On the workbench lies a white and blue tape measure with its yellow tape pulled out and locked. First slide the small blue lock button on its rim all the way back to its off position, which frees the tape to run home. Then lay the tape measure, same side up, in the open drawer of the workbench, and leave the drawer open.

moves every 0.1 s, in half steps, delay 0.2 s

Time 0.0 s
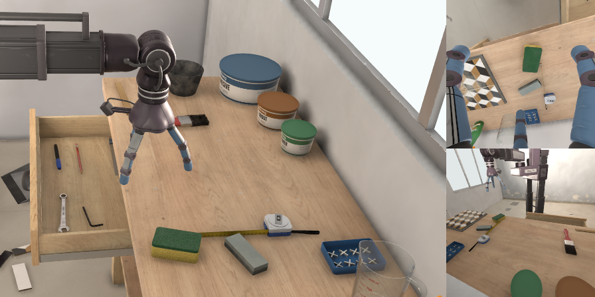C533 R483702540500600500552500586142t500418647i571541647m429541647e459640534

hold
R513500508501502494500t500506500i495497500m505497500
R532498522503504486500t500512500i490494500m510494500
R557496538507506471500t500511500i490494500m510494500
R576488552513508455500t500509499i491495499m509495499
R586476560520508443500t500506500i491495500m509495500
R590462562522510437500t500505500i490495500m510495500
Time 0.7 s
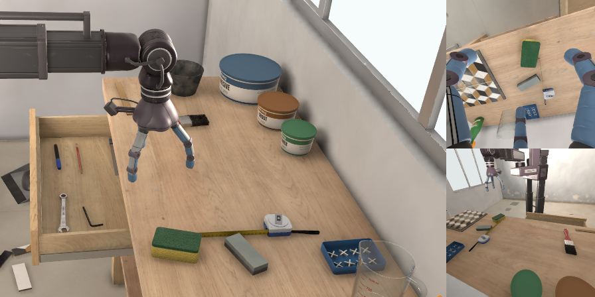C533 R489702543509600502553494584124t500430647i561535647m439535647e459640537

R593454562523510438500t500506500i490494500m510494500
R598450566522510447500t500507500i496498500m504498500
R605458569520508462500t500508500i496498500m504498500
R612472572516508477500i500499500m500499500
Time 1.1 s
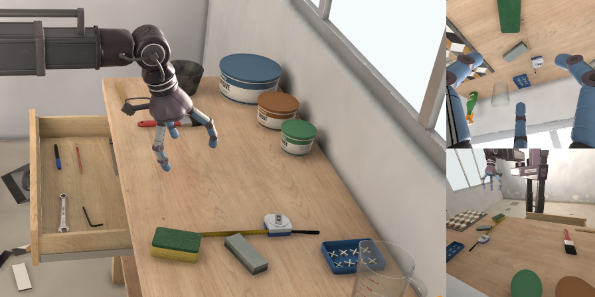C533 R505696554542590512551466579102t500437647i549529647m451529647e455640541

R612486572513508491500t500504500i488493499m512493499
R609494571511508498500t500498500i498499500m502499500
R595496561509508499500t500502500
R577496549507506500500
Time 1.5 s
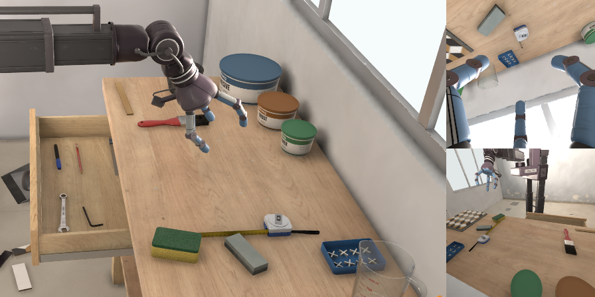C533 R523691566554583517549453573088t500444647i544525647m456525647e468640549

R551496533504504499500
R527498518
Ri501500500m499500500
hold
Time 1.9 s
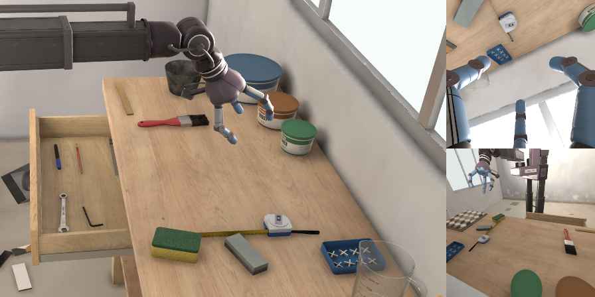C533 R535691574554582518552450569091t500446647i546527647m454527647e478640555

hold
hold
R500506500e499506498
R500516500e499518498
R500530500e499532498
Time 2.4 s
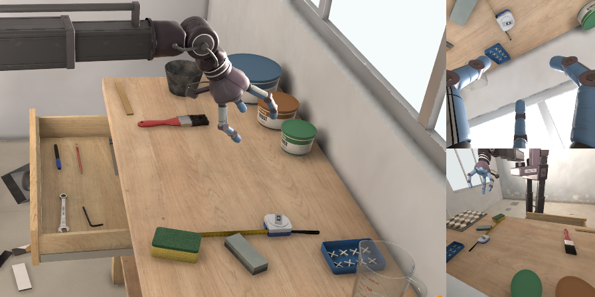C533 R536691574554582519552450569091t500446647i546527647m454527647e479640555

R500544500e502544499
R500558500e503552501
R500568500e506558501
R500570500e506560501
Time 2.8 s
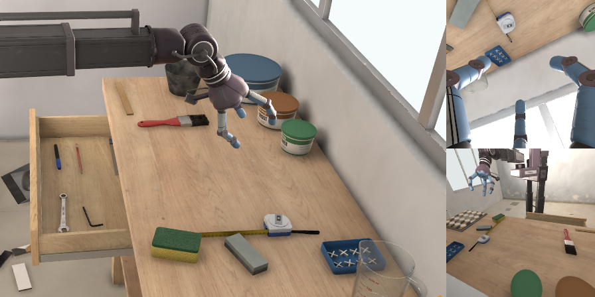C533 R536697575554582519552450569091t500446647i546527647m454527647e479646555

R500570500e506560501
R500570500e503558501
R499568498502500496500e502558499
R500566500e502558499
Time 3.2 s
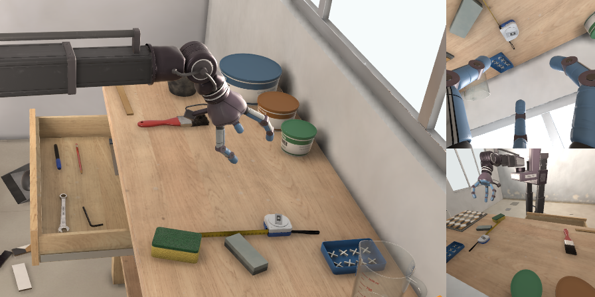C533 R536707575553583518553451570091t500446647i546527647m454527647e479656555

R502564499e499558498
R500568500e503558501
R500566500e500558500
R499568498e501558502
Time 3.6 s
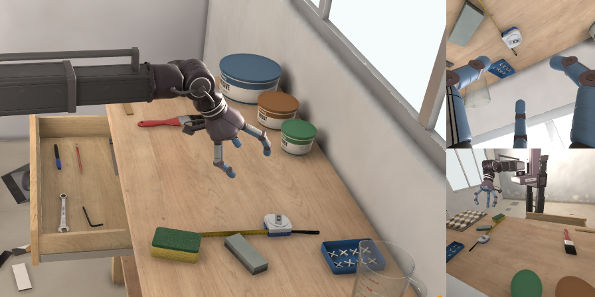C533 R536717574553583518552451569091t500446647i546527647m454527647e479666555

R500568500e501558502
R500566500e501558502
R500566500e501558502
R500566500e500558500
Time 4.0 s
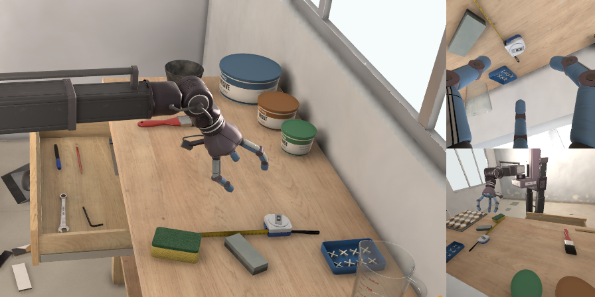C533 R536727574553583518553451569091t500446647i546527647m454527647e479676555

R500566500e500558500
R500560500e497558499
R500550500e493554497
R499534498e494538499
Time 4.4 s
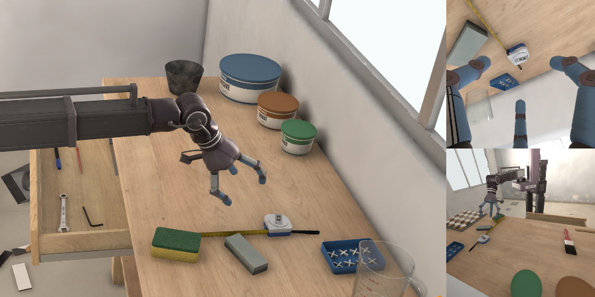C533 R536737575553582519552450569091t500446647i546527647m454527647e479686555

hold
hold
hold
R503500501
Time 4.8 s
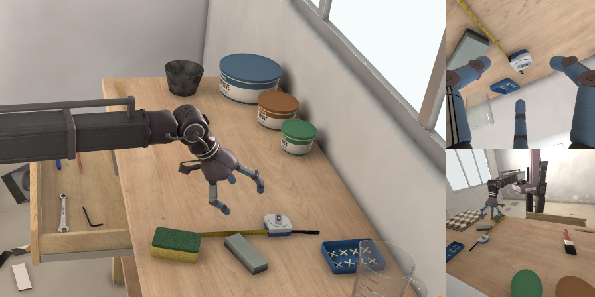C533 R536741574555582519552449569091t500446647i546527647m454527647e478691555

R516508506497500507500
R531518510494500516500
R549530515492500527500
R558538518488500535500
R560538520486500541500
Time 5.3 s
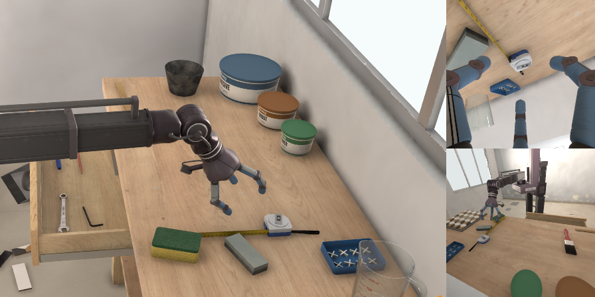C533 R538743575551584517554453570091t500446647i546527647m454527647e486691557

R557534520485500542500
R556530518486500543500
R556524518485500542500
R556518518486500541500
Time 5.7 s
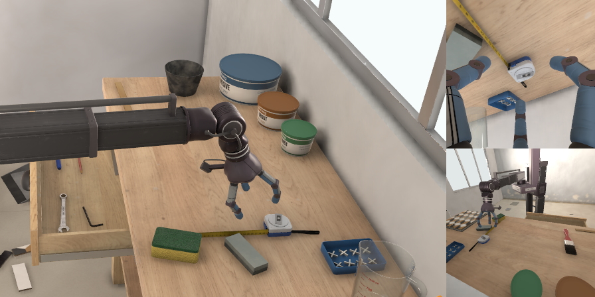C533 R547749578531595511562471573091t500446647i546527647m454527647e507691565

R556512518487500538500
R550506517490502531500
R546504515492502524500
R530502509496500515500
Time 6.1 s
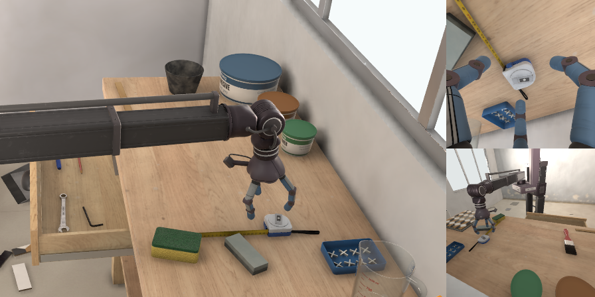C533 R556752581509600503567492574091t500446647i546527647m454527647e529691572

R515500504
hold
R500498500
hold
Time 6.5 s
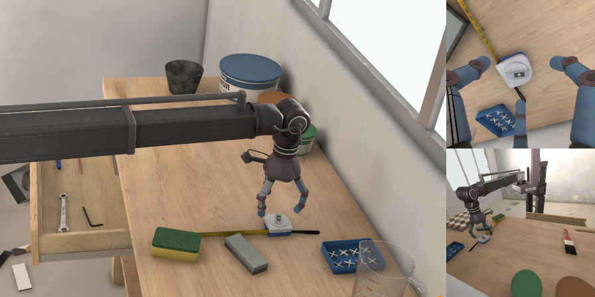C533 R560753583500600500567500574091t500446647i546527647m454527647e537691574

hold
Rt500506500i485492500m495503500
hold
Ri485492500
Ri491495500
